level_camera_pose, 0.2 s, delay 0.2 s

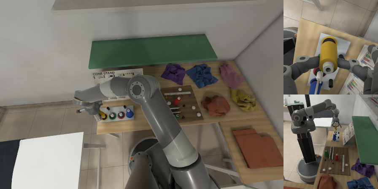R -335 835 250, -2 100 0, -35 -1 94, 32, tips 0 -34 159, 30 95 176, 0 22 159, -30 95 176. Base. Head 59 64. Camera 977, 0 90 44, 100 0 0
R416709313498600500465499594032t500500500i500500500m500500500r500500500 B500500500 E500500

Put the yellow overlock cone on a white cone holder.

R416717313498600501465498594018t500506498i500501500m500491496 E499500
